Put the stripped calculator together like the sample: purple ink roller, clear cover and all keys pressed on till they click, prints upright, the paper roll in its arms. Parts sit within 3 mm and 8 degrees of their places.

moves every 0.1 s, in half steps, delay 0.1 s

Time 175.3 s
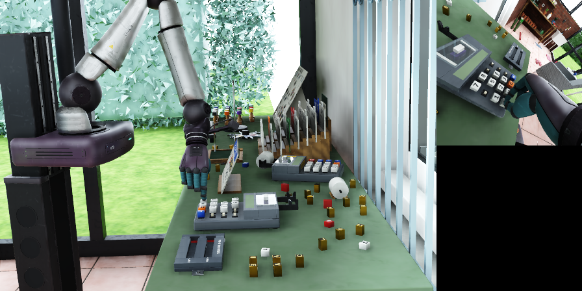C512 R485613618501600500494500400000t515542622i517552623m506544567r490541559l479541554e459478660

R498492500t500482503i498518503r500500504l500498503
R498482500t500478503i498521503l501497504
R500462506t499476503i498517502m500500502l501498503
R500438512498498500500t499489500i499509500m500500502r500500502l500500502
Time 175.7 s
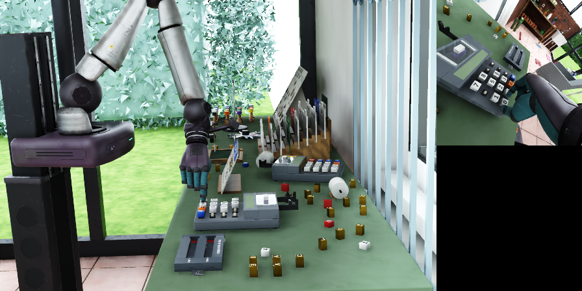C512 R485612618500600500494500400016t515525624i516570625m506544570r490540563l479538557e459477659

R507420538498490500500t500497500i500503500m500500502r500500502
R518412576498480500500m500500502r500500502
R528416617496470500500i500499500m500500502r500500502l500500501e418456518
R535428645496464500500i500499500m500500502
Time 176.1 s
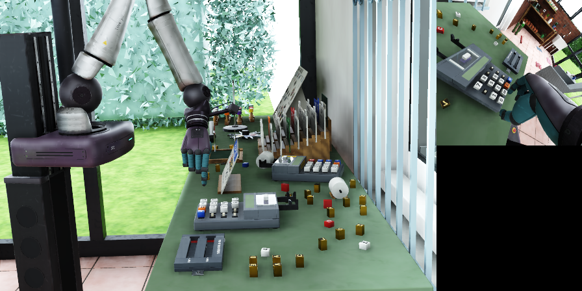C512 R487600625500600499500499400026t515519624i515575626m506544572r490540565l479539559e449470657

R539442661494460500500m500500502l500500501
R541454667494458498500
R541464669494458498500
R541470671496458498500e495510548
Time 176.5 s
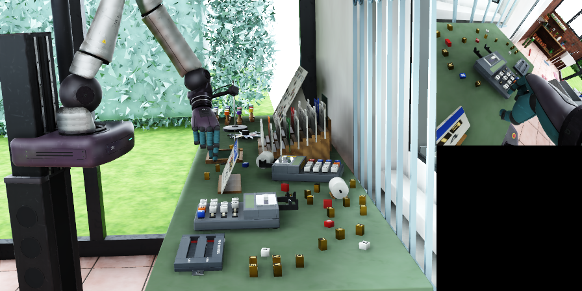C512 R493591649501600496520496402025t515519625i515575626m506544574r490540566l478539560e440466662

R541474671496458498500e503516552
R541476673496456498500e507520556
R543480673496456498500e513526558
R543484673496456498500
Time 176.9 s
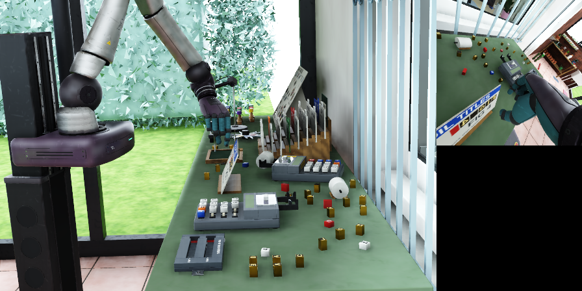C512 R500587676503600494542493410025t515519625i515575626m506544574r490540566l478539560e440468669

R543488673496456496500
R541494673496456496500
R541500673496456494500
R541508671496456494500e522558576
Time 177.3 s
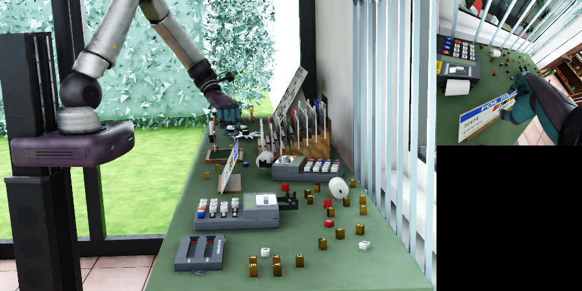C512 R508585706506599492564489424025t515519625i515575626m506544574r490540566l478539560e444475681

R541522669496458494500e522568580
R539538665498458496500e524580584
R537564653498462496500e528592587
R533592635498466496500
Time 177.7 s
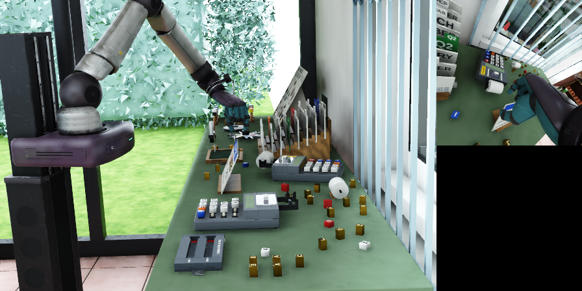C512 R514589729510599491578487438025t515519625i515575626m506544574r490540566l478539560e447483690

R526616605500472496500
R517630572500480496500
R509620540
R504594518
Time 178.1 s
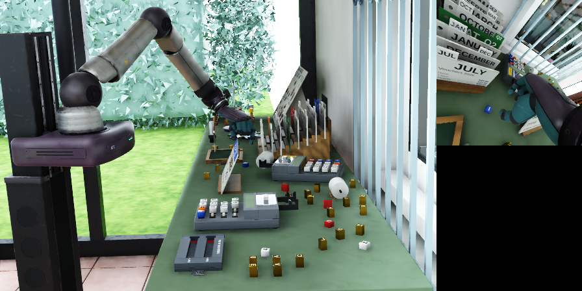C512 R518609747513599492586485451025t515519625i515574626m506544574r490540566l478539560e452503705

R500560504
R498532500
hold
hold
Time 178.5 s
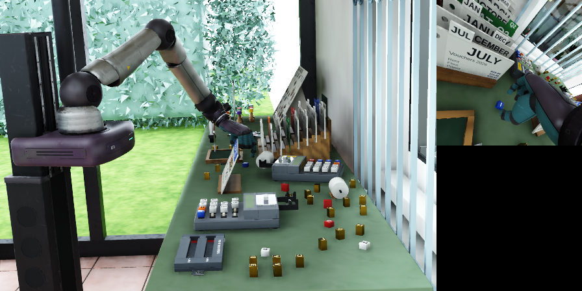C512 R518616747513599492586485451025t515519625i515574626m506544574r490540566l478539560e454508707

hold
hold
R498512498t500505500i500495500
R500526498
R500534500t500505500i500495500e500530516
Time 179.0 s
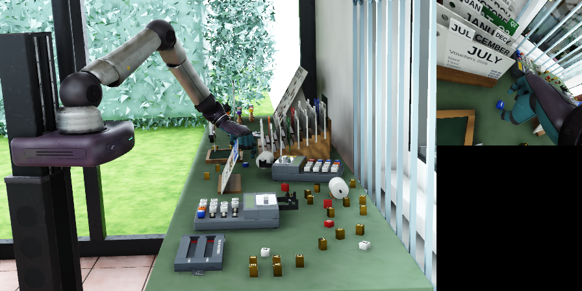C512 R518617747513599492586485451022t515521625i515572626m506544574r490540566l478539560e454509707

R500532500t500505500i500495500
R498522500t500504500i500495500
R496512500t500505500i500494500
Rt500505500i500494500
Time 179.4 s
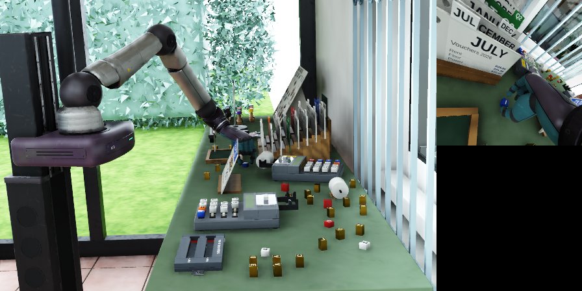C512 R519622748513599492586485451014t515526625i515567626m506544574r490540566l478539560e454512709

Rt500505500i500494500
Rt499505500i500494500
Rt499501500i500497500
Rt500505498i501494498m500500499r500500499
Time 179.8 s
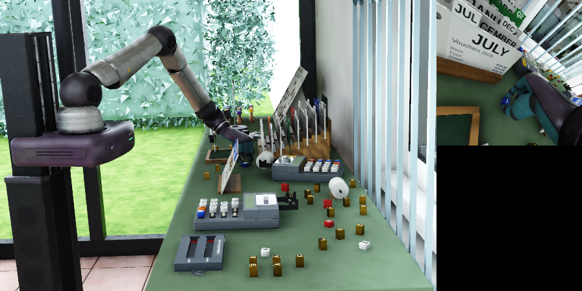C512 R518623748513599492586485451007t515531625i515561626m506544574r490540566l478539560e454513709

Rt501509497i502490496m500500497r500500497l501501498
Rt502512496i502488496
Ri502490496m500500497r500500497l501501497
R498496498t501513497i501490497m500500497r500500497
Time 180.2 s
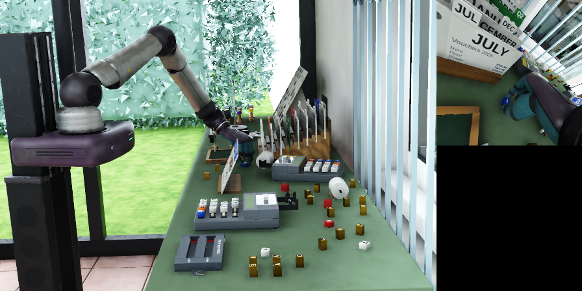C512 R518623748513599492586485451005t515531624i516560625m506544572r490540564l479540558e454513709

R498480498t501512497m500500497r500500497l500500498
R498458496500498500500i501489497m500500497r500500497l500500498
R498418492500496498500
R496380482500492498500i502488496m500500497r500500497l500501498
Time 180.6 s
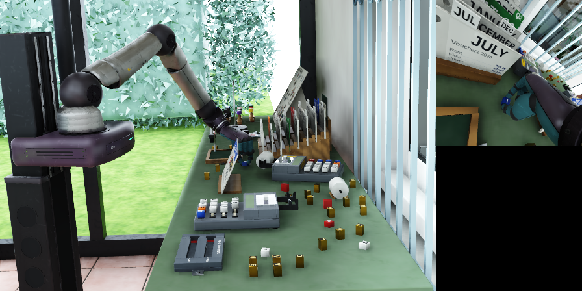C512 R518621747513599492586485451005t515532624i515560626m506544569r490540561l479540555e454511709

R491354462498486496500e465380441
R485344438498478494500m500500497r500501497l500501498e452362423
R480356404496466490500
R474376375496454488500i502489496m500500497l500501498
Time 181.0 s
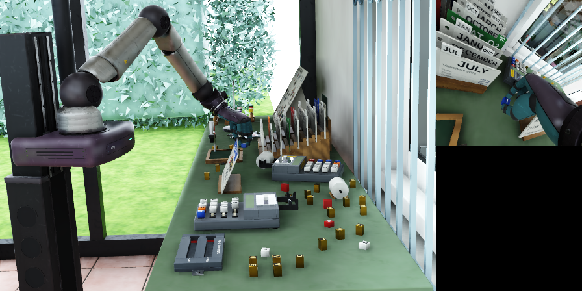C512 R517599742516598493589482459005t515532624i516560626m506544565r490541557l479541553e447489697

R469406349494444486500m500501498r499501499
R465434337496440488500
R463462341496442490500e428416403
R465482357498448494500e442438421
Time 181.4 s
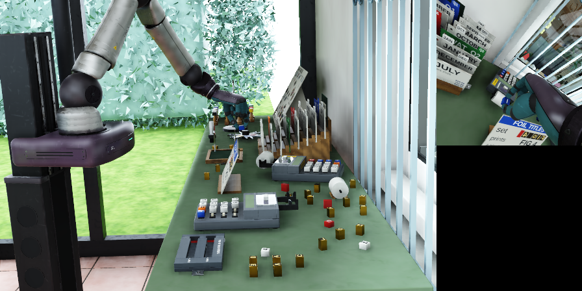C512 R515583720526597497596474486005t515532624i516560625m506545563r490542556l478542551e436470679

R467492371498454496500
R470500379498456496500
R472502383500458496500
R474506385500456496500
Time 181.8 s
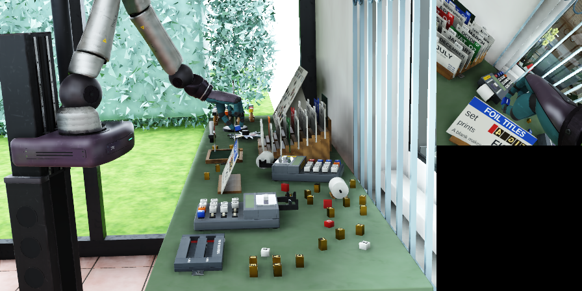C512 R510582700529596503595471511005t515532624i516560625m506545563r490542556l478542551e432464666

R474506389500456498500
R474508391500456498500
R474508391502456500500
R476510390502456500500
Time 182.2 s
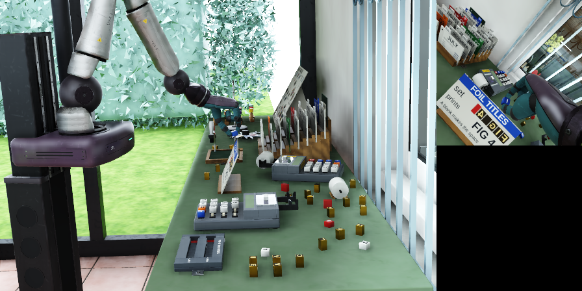C512 R508583685529595509591470529005t515532624i516560625m506545563r490542556l478542551e434462655

R476512386502454500500
R474516381500454500500
R474518375500452502500
R473522365498448502500e528522419
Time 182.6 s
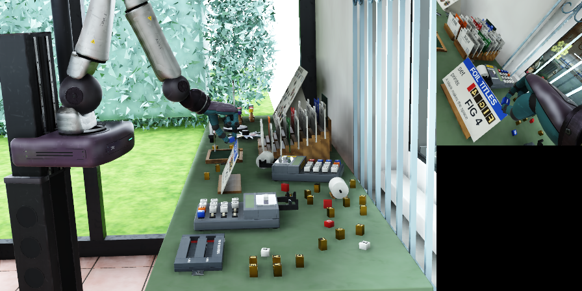C512 R505584668527595516581469549005t515532624i516560625m506545563r490542556l478542551e437463639

R469524353496444504500e536532421
R467530339496438506500e548540421
R463534329494434508500
R461540323492430508500
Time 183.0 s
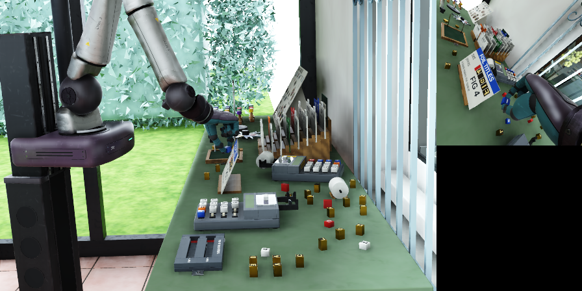C512 R501587647521595522565470570005t515532624i516560625m506545563r490542556l478542551e441467627

R462544321488430508500t502512497r500501499
R461548323486430508500
R465552327484432508500
R469562345484438506500
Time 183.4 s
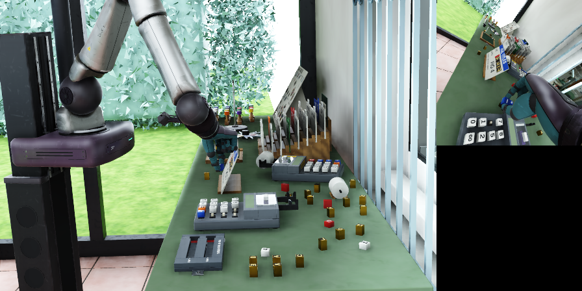C512 R496594620510597523537475590006t516532625i516560625m506545563r490542556l478542551e451476614

R475568369486448504500
R482566410490462502500
R489556446
R494538476496488500500
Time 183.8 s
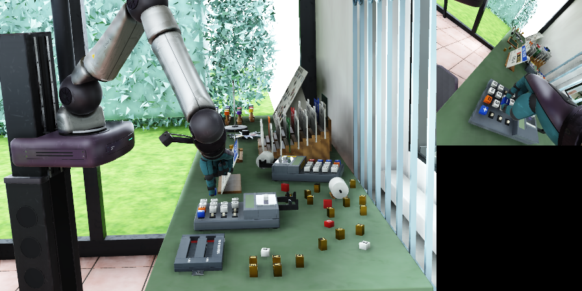C512 R492604598501598517509483598006t516532625i516560625m506545563r490543556l478542551e459489605

hold
hold
hold
hold
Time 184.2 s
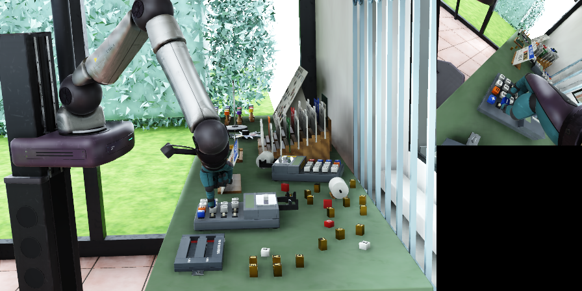C512 R491609594500599516504484599006t516532625i516560625m506545563r490543556l478542551e462493603

hold
hold
hold
R498498504
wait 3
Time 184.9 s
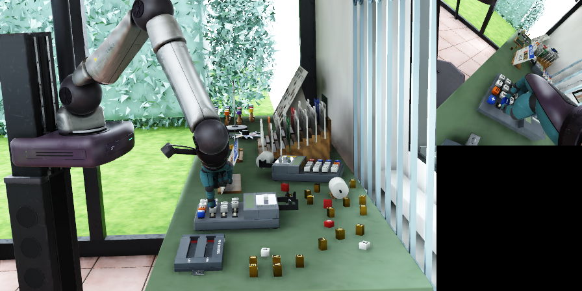C512 R491609595500599516504484599006t516532625i516560625m506545563r490543556l478542551e462493603

hold
R498510500500502500500
R498522500
R498530500e504520484
R498530500
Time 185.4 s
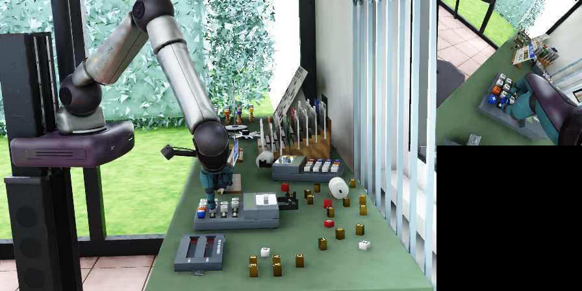C512 R491610595500599516505484599006t516532625i516560625m506545563r490543556l478542551e462494602

R498522500t502513496i501490497
R498516502
R498510502
R498508502
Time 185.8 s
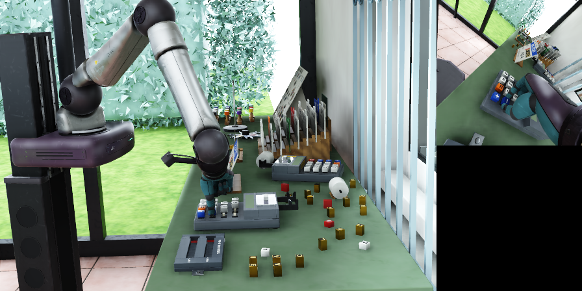C512 R491614595500599516505484599005t516532624i515560626m506545563r490543556l478542551e463496600

hold
hold
hold
Rt500509497i501492497
Rt500503499i500497499
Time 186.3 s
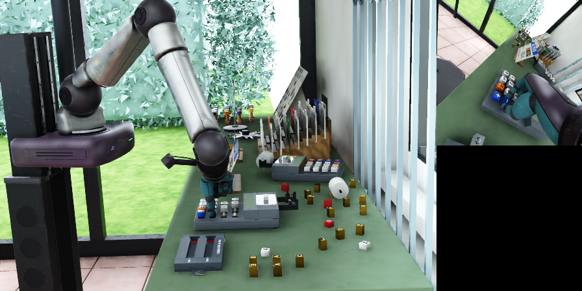C512 R491615595500599516505484599005t517532624i515560626m506545563r490543556l478542551e463497600

Rt500499500i500501500
Rt500497500i499503500
hold
hold
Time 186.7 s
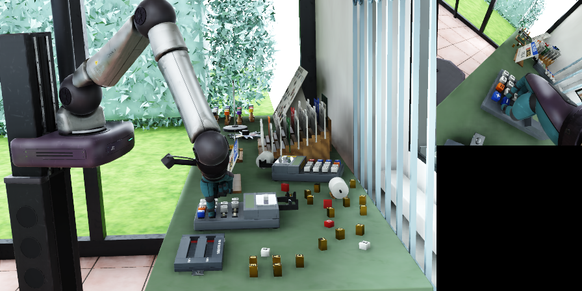C512 R491615595500599516505484599008t516529624i515561625m506545563r490543556l478542551e463497600

Ri499503501
Ri499504501
R498498500i499505501
R500496500
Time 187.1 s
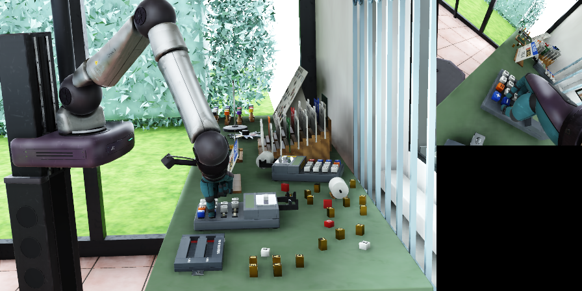C512 R491615595500599516505484599009t516529624i515561625m506545563r490543556l478542551e463497600

R500490500498500500500i499505500
R500478506482500500500i499505500
R500468510468500501500i499505501
R498470510468500501500
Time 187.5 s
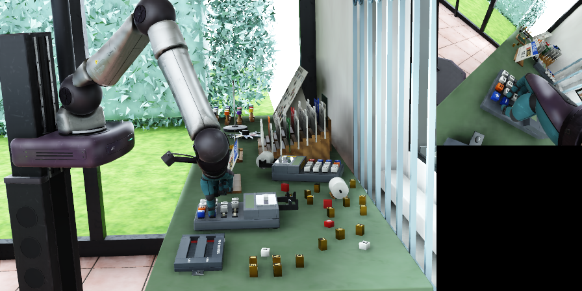C512 R491613595500599512505488599011t516529624i515565625m506545563r490543556l478542551e463496601

Ri500499500m500500501r500500501
Rm500501503r500497503l500500503
Rt499500500i500497499m500499506r500498506l501498505
Ri500498500m500497506r500499504l501497504
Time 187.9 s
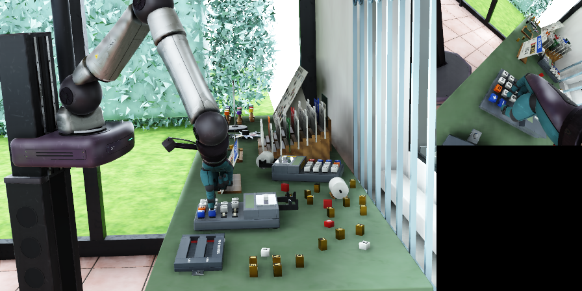C512 R491610595500600500505500600012t516529624i515566626m507545565r490541558l478542553e461489609

Rm500499506r500500506l501498504
Rt500504500i501495500m500500506r500500506l500499504
R498502502t500504500i501494500
Rt500504500r500500502
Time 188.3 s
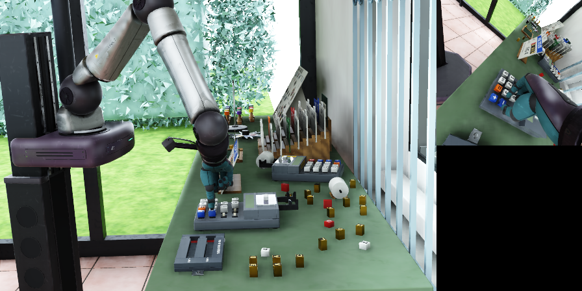C512 R491610595500600500505500600006t516531624i516561626m507544573r490540566l478539559e461489609

R498506502i500499500
R498506500t500510497i501490496m500500499r500500499l501500499
R498506500t500502500i500499500m499500500r500501500l501500500
R498506500t501510497i502488496m500500499r500500499l500500499
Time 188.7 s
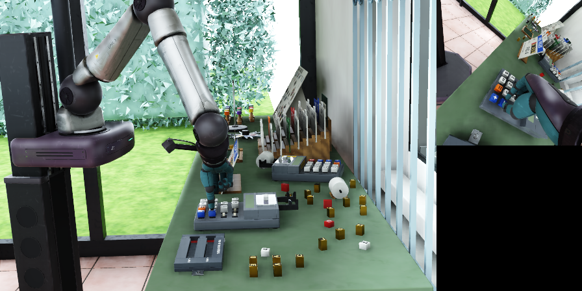C512 R491611595500600500505500600000t516538623i517554624m506544574r490540566l479539559e462489609

R498506500t502520492i504480491m500500497r500500497l500500498
R498508500t499497501i499504501m500500501r500500501l500500501
R498510500r500500501
R498512500m500500502r500500502
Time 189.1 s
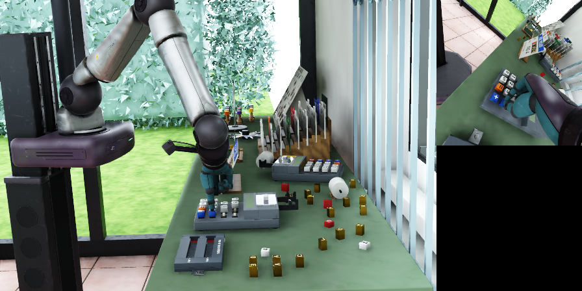C512 R491612595500600500505500600000t515540623i517553624m506544573r490540565l479539559e462490608

R498516500t500495502i499506502
R498516500t500496501
R498516500t500496501i499505501
Ri499506502
